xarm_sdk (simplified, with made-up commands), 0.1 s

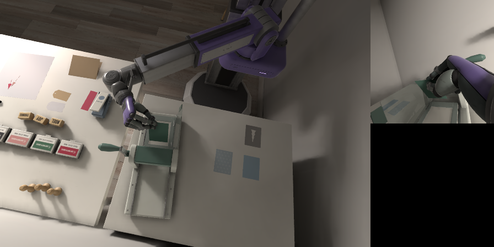R 612 -346 154, 23 92 -32, 85 -3 52, 0, tips 15 41 121, 23 53 121, 6 53 122, -8 29 66, -17 30 58. Camera 809 -244 741, -36 1 -93, -19 98 8
arm.set_servo_cartesian([612.3, -346.5, 154.3, 121.8, -52.4, 140.0])
arm.set_gripper_position(0)
arm.move_thumb(15.2, 40.6, 121.0)
arm.move_index(23.0, 53.0, 120.6)
arm.move_middle(6.1, 52.6, 122.0)
arm.move_ring(-8.2, 29.1, 66.0)
arm.move_little(-17.1, 30.4, 58.3)

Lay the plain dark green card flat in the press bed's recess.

arm.set_servo_cartesian([612.9, -346.9, 139.6, 121.8, -52.4, 140.0])
arm.move_thumb(16.2, 44.0, 119.9)
arm.move_index(22.4, 50.4, 119.7)
arm.move_middle(5.5, 50.3, 121.5)
arm.move_ring(-8.7, 29.5, 64.2)
arm.move_little(-16.0, 30.4, 60.1)
